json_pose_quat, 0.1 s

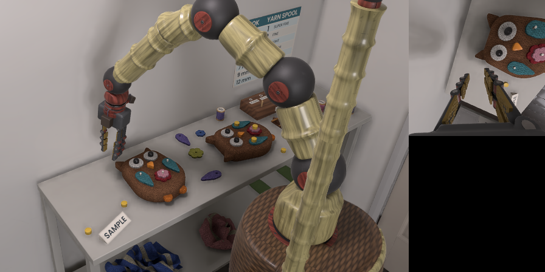R 701 46 137, 15 1 -99, -97 -17 -15, 39. Base. Camera -203 863 1085, 45 -67 -59, -80 -59 7
{"arm": {"position": [0.701, 0.046, 0.137], "rotation": [0.053, -0.762, 0.643, -0.053], "gripper": 0.039}, "base": [0.000, 0.000, 0.000]}

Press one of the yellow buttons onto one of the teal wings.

{"arm": {"position": [0.710, 0.055, 0.130], "rotation": [0.037, -0.814, 0.578, -0.042]}}
